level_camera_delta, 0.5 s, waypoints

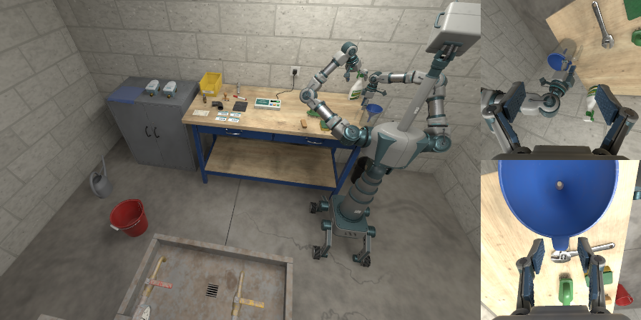R 898 898 1416, 1 100 0, -31 1 -95, 49. L 718 644 1308, 53 84 5, -65 38 66, 96. Base. Camera 1954, -1 72 70, 100 1 0

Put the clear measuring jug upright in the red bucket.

R492514502500499501500 L500500500500500500501
